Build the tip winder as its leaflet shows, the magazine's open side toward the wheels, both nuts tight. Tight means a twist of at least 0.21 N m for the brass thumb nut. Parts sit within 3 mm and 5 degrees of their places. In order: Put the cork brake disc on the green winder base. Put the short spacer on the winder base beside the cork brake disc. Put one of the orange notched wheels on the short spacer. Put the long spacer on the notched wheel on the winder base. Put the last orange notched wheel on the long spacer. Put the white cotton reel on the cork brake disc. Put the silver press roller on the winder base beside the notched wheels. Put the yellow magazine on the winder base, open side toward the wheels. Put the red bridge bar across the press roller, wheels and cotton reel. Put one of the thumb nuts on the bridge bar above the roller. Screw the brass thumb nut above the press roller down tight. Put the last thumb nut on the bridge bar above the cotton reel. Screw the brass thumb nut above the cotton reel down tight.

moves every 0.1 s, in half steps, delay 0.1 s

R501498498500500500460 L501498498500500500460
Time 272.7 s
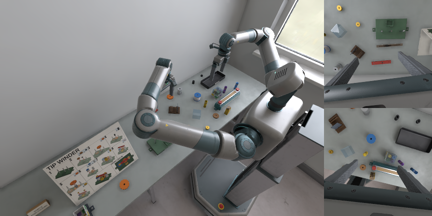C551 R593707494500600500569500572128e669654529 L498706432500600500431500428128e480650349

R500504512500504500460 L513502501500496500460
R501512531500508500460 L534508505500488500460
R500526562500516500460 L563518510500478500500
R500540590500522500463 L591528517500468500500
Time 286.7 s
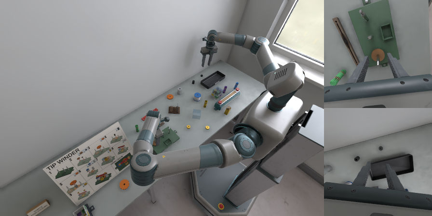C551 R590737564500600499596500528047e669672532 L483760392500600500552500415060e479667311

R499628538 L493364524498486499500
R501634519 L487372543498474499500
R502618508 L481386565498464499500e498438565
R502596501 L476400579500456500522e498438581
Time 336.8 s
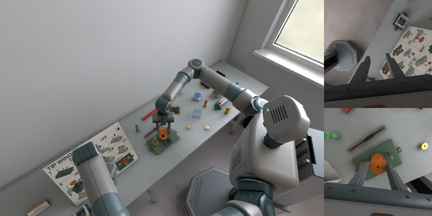C551 R497749403500600500600500504057e549673470 L437700309500600500402500520050e492632242

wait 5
R500500500
R500504500
R500506500
R502508501
R502510501
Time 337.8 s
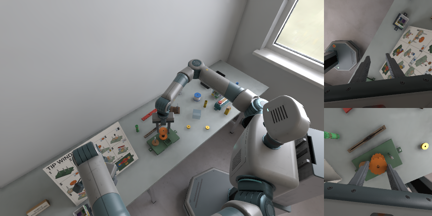C551 R497750403500600500600500504057e549673470 L437700309500600500402500520050e492632242

R503512499
R503514499
R503514499
R502510501
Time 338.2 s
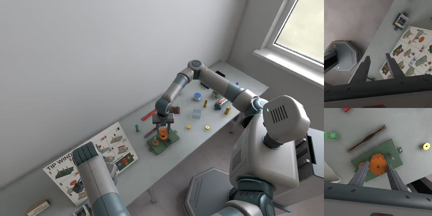C551 R497752403500600500600500504057e549674470 L437700309500600500402500520050e492632242

R502506501
hold
hold
hold
R503508499
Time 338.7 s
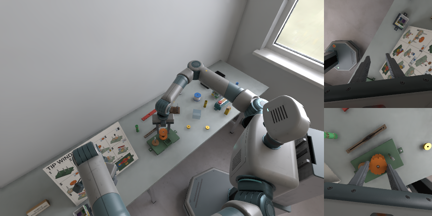C551 R497753403500600500600500504057e549675470 L437700309500600500402500520050e492632242

R503518499
R503522499
R502520501
R502514501
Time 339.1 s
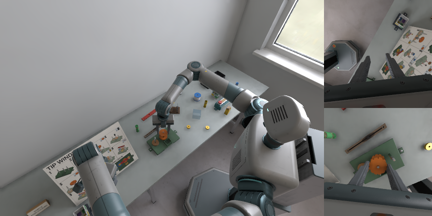C551 R497756403500600500600500504057e549676469 L437700309500600500402500520050e492632242

R502506501499500502513
hold
hold
hold
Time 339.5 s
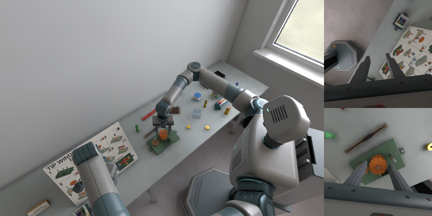C551 R497757403500600499600500504070e549678470 L437700309500600500402500520050e492632242

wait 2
R503476499
R503452502e501468498
R508420509
R518402521502502501500
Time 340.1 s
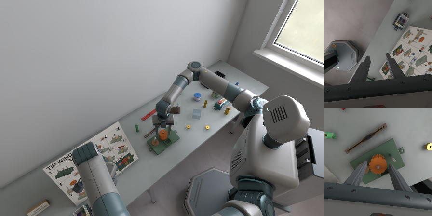C551 R497755403500600499600500504070e549676470 L437700309500600500402500520050e492632242

R540410548501504498500
R561432576501506498500
R579460600501508498500
R588480612500510500509
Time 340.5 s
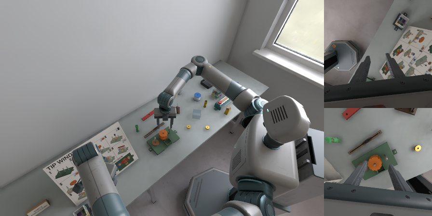C551 R501742408500600500600500502070e555668474 L437700308500600500402500520050e492632242

R593492619500510500500e625502575
R593498619500510500500
R593498619501510498500
R593498619501510498500
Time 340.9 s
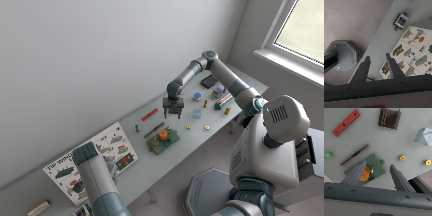C551 R514739426499600500600501497079e574668486 L437700309500600500402500520050e492632242

R593498619501510498500
R593500619501510498500e646514543
R593500619500510500500
R594498618500510500500
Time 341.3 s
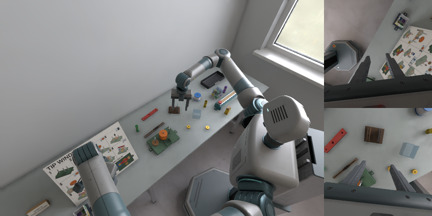C551 R528739444500600500600500492079e596671495 L437700309500600500402500520050e492632242

R594498618501510498500
R594498618501510498500
R593498619503510499500
R594498618503510499500 L501498498
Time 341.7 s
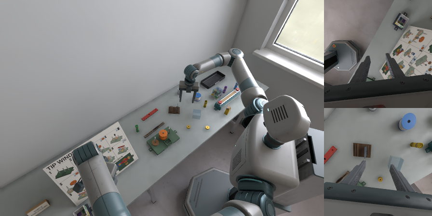C551 R541739462500600500599500487079e619674499 L438699309500600500402500520050e492632243

R594498618503510499500
R594500618501510498500
R591512616501510498500
R588528609501510498500
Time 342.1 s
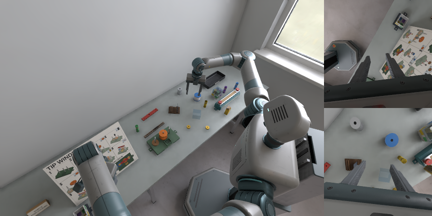C551 R555739481500600500598500482079e639678498 L438699309500600500402500520050e492632243

R570556588
R553580564502506501500
R533588539
R519580520
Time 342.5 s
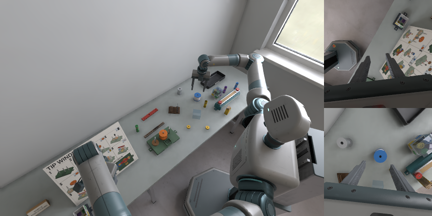C551 R567746496500600500597500477079e652681495 L438699309500600500402500520050e491632243

R509552508
R503528502
hold
hold
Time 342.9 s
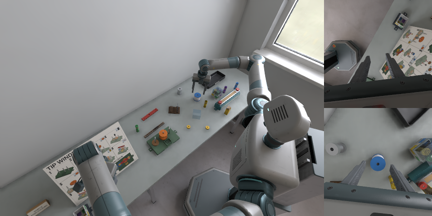C551 R569756498500600500597500477079e654682494 L437699309500600500402500520050e491632243

hold
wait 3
R498496495
hold
R498496495
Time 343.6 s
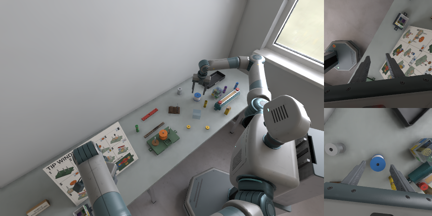C551 R569757498500600500597500477079e654682494 L438699309500600500402500520050e491632243

hold
hold
hold
R501512498
R501530498
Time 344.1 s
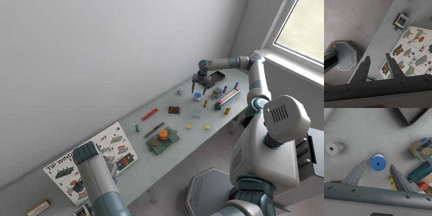C551 R568757498500600500597500477079e654682494 L438699309500600500402500520050e491632243

R502546497
R504554498
R502550497
R504540498
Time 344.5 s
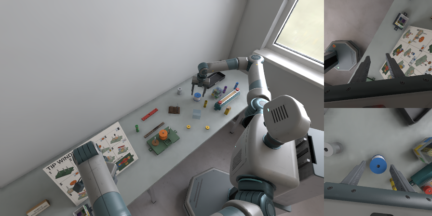C551 R568764498500600500597500477079e653683495 L437699309500600500402500520050e491632243

R501524498
R501510498
hold
R502500497500500500469
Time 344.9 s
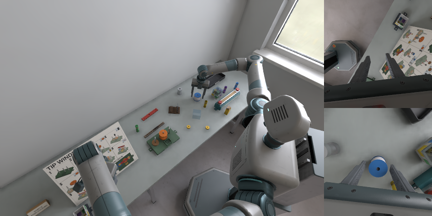C551 R568768498500600500597500477079e652683495 L438699309500600500402500520050e491632243

hold
hold
R501498498
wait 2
R501474498
R501448498
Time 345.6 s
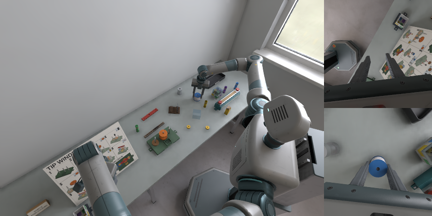C551 R569768498500600500597500477053e652683495 L438699309500600500402500520050e491632243

R501412498
R501384498
R498364495
R492356486
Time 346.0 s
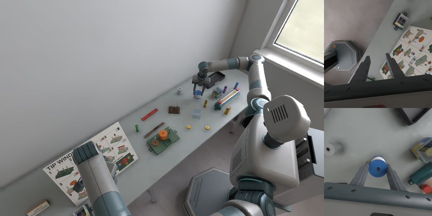C551 R568758498499600500597501477053e654682494 L438699309500600500402500520050e491632243

R472368464
R452388438e433472517 Le499502502
R430426412
R414456396501500498500
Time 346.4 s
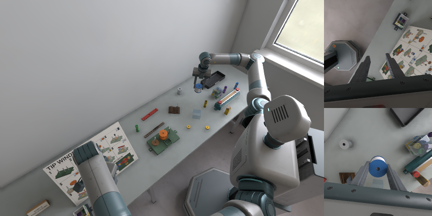C551 R565738494499600500597501477053e650680495 L438699309500600500402500520050e491632243

R403476383
R401490378
R401496378
R401498378e359468501
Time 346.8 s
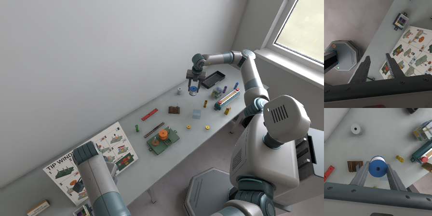C551 R552733478501600501597500477053e633675498 L437699309500600500402500520050e491632243

R401498378
R401498378
R401498378
R400498379e348478469
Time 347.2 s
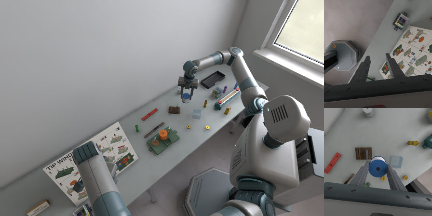C551 R536733460501600501597500477053e612670498 L437699309500600500402500520050e491632243

R400498379e350478461
R400498379e348476448
R401498378
R401498378
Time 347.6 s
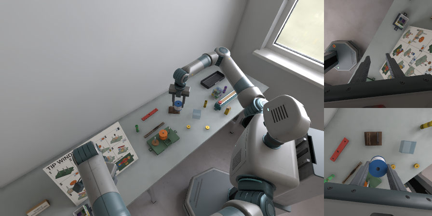C551 R521733442501600501597499477053e589667492 L437699309500600500402500520050e491632243

R401498378
R400498379
R402498380e370492413
R402498380499502502500e376494407
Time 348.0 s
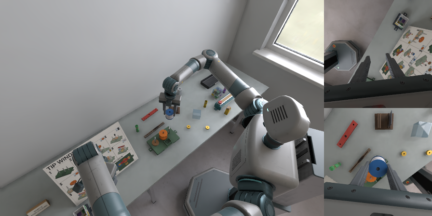C551 R506733424501600501597499477053e567665482 L437700309500600500402500520050e492632243

R407500388e387496407
R416502397e402498410
R433508419
R455514442
